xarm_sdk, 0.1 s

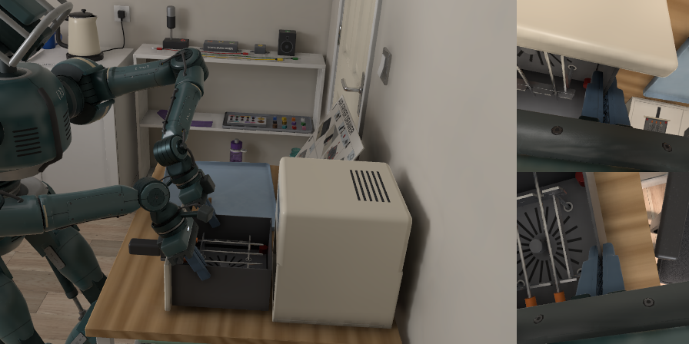R 619 -90 881, 46 21 -86, 41 -91 0, 3. L 537 100 880, 46 20 -87, -41 91 0, 3. Base. Camera 1090 -911 1587, -36 82 -44, 90 43 5
right.set_servo_cartesian([618.6, -89.8, 881.2, -179.8, -30.4, 24.1])
right.set_gripper_position(22)
left.set_servo_cartesian([536.8, 100.4, 880.3, 180.0, 30.0, -156.0])
left.set_gripper_position(22)
base.move(0.0, 0.0, 0.0)

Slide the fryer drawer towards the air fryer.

right.set_servo_cartesian([625.7, -88.6, 889.2, -179.6, -30.7, 24.4])
right.set_gripper_position(0)
left.set_servo_cartesian([543.5, 104.8, 887.2, 180.4, 30.4, -155.7])
left.set_gripper_position(4)
